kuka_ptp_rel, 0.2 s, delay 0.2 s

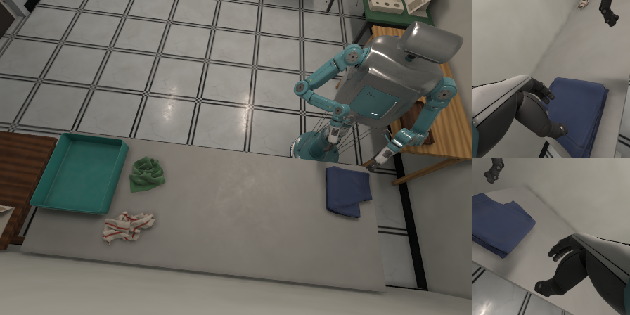R joints 29 34 -45 129 20 -91 45, 401 -130 1033, 0 0 -100, 98 21 0, 60, tips 15 10 124, 22 84 125, 4 84 125. L joints 16 21 -28 130 12 -96 27, 401 141 1034, 0 0 -100, -98 20 0, 59, tips 15 -10 125, 22 -84 125, 4 -84 125. Torso joints 448. Base. Camera 1193 -432 2195, -37 -12 -92, -43 90 6

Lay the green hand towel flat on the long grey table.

R: PTP_REL {A1 -0.02, A2 0.01, A3 0.00, A4 0.05, A5 -0.02, A6 -0.02, A7 0.02}
L: PTP_REL {A1 -0.02, A2 0.01, A3 0.00, A4 0.05, A5 -0.01, A6 -0.02, A7 0.01}
L: GRIP(59.5)
SET_base({forward 7.0, left -34.5, turn_left 0.54})
